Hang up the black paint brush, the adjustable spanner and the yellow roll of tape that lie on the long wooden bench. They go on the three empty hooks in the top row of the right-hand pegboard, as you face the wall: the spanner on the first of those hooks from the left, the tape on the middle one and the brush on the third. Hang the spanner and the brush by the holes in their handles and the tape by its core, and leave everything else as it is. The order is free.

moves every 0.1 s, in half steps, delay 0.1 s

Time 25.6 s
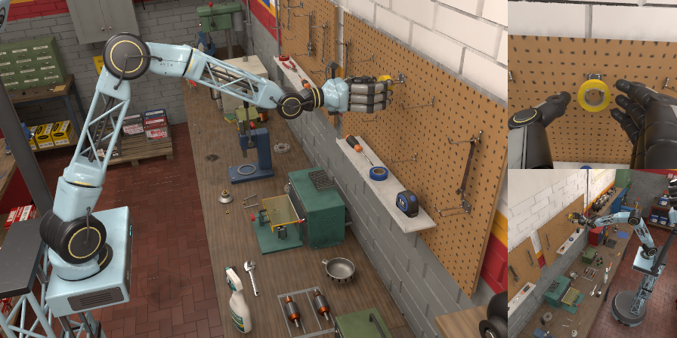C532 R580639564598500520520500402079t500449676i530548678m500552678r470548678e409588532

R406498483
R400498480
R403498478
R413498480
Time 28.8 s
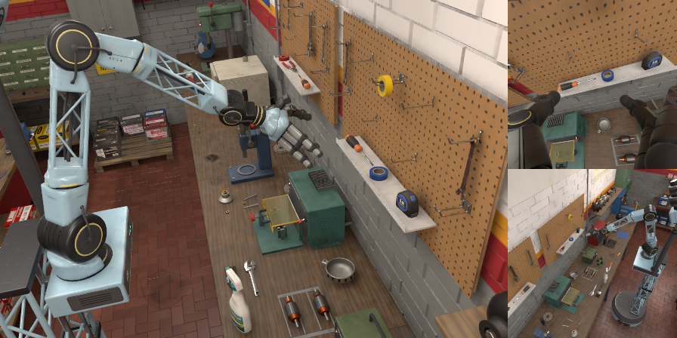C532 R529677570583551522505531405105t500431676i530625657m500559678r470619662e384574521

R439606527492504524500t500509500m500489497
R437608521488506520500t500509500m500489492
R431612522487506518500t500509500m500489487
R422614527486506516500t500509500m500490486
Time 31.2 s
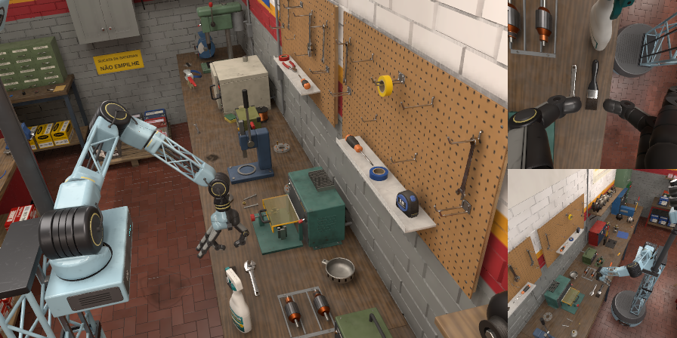C532 R448814590504598478403499476034t500470658i530624657m500528660r470625657e357671609

R495634478504502498500e541588506
R499622476504502498500e539582502
R502604477e539574498
R502580481e528558497
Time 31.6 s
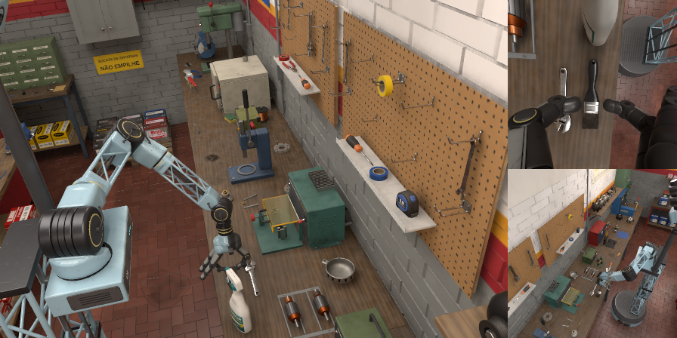C532 R447841586504598479402499480034t500470658i530624658m500528660r470625657e364690611

R501558484
R502536490
R501518493
R499508498
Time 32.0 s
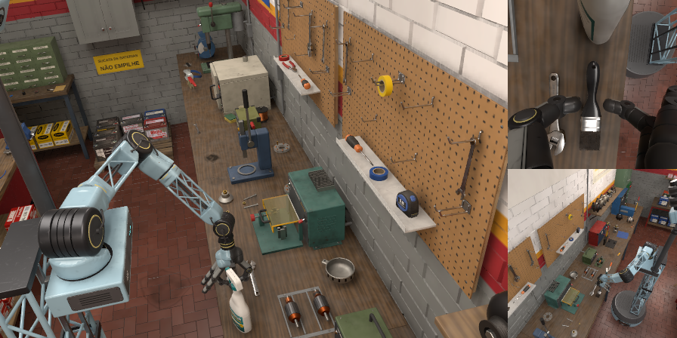C532 R447855583504598479402500480034t500470658i530624658m500528660r470625657e369700610

R500502500
hold
hold
hold
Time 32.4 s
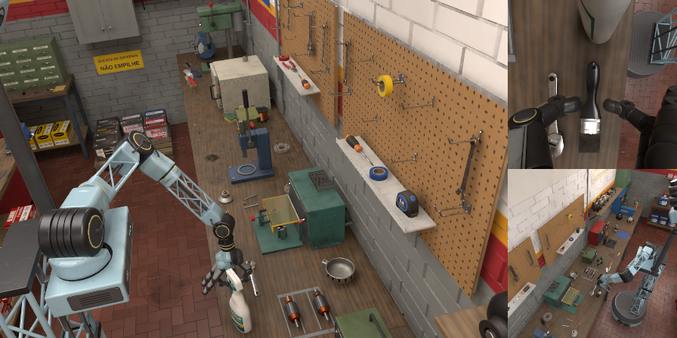C532 R447856583504598480402500480034t500470658i530624658m500528660r470625657e370701610

R497518504511500503500
R496540506522502504500e563494492
R500556504527502504500e571508488
R500558500524500503500e561526487
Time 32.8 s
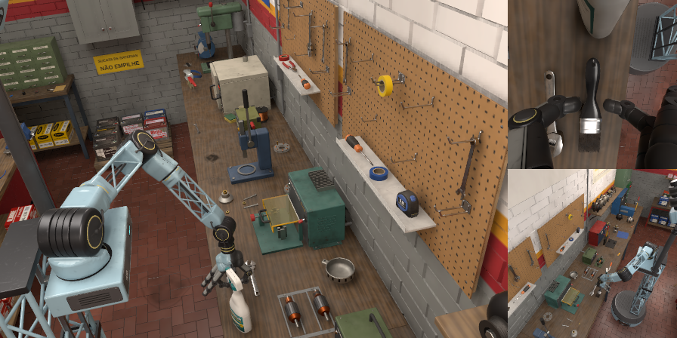C532 R447859584502599486402500480034t500470658i530624658m500528660r470625657e375700609

R500548500519500502500
R499534498513500503500
R500516500
hold
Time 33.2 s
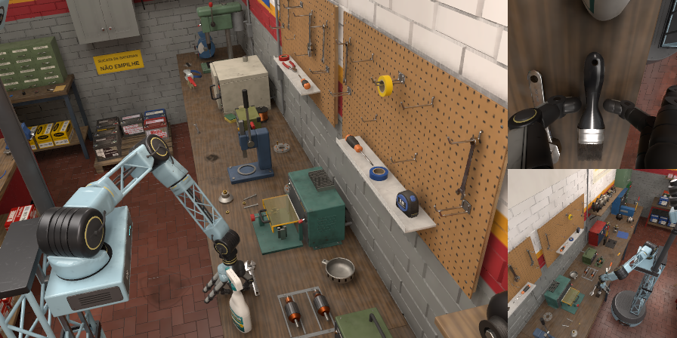C532 R447869584501600499402500480034t500470658i530624658m500528660r470625657e385705607

hold
Rt500499501
R497502499
Rt500500501m500499501
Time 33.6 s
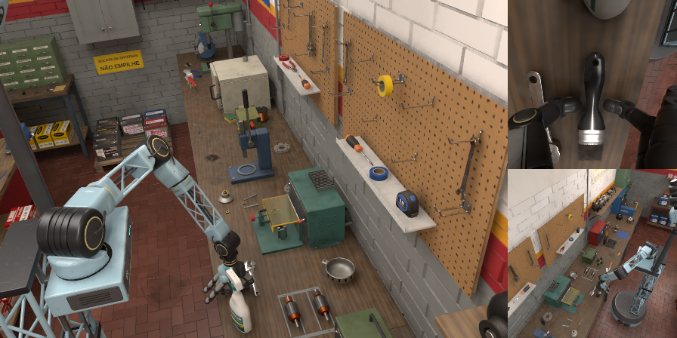C532 R447869584500600500402500480033t500471657i530624658m500528659r470625657e385705607

R499502498t500504500m500496500
Rm500495500
Rt500504500m500495500
Rt500503500m500496500
Rm500496500
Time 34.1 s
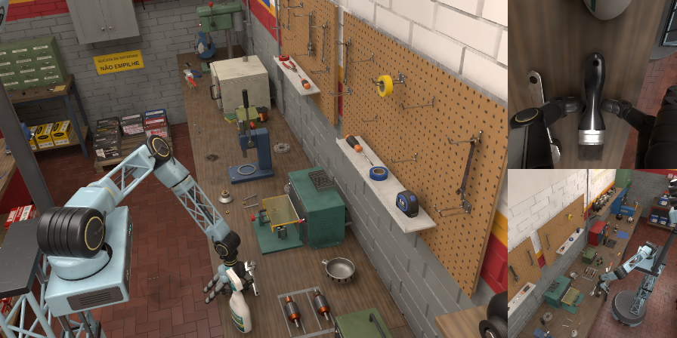C532 R447869584500600500402500480026t500474657i530624658m500523660r470625657e385704607

Rt500503500m500495500
Rt500503500
Rt500504500m500496500
Rt500502499i500500499m500495498r500499500
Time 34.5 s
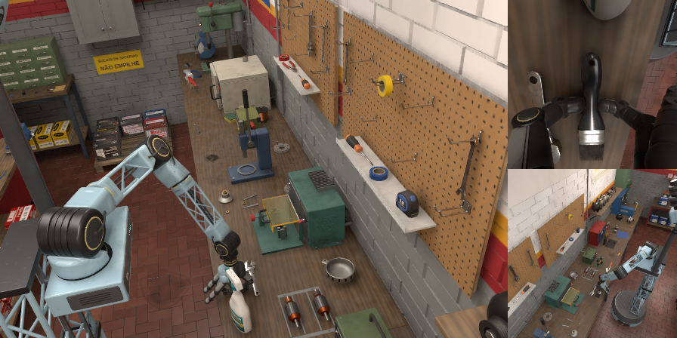C532 R447869584500600500402500480019t500476657i530624658m500518660r470625657e386704607

Rt500509495i500497502m500484491r500496503
Rt500515491i500494505m500474483r500493506
R497500499t500517490i500494505m500473481r500493505
R497492499t500519490i500495504m500472482r500495504
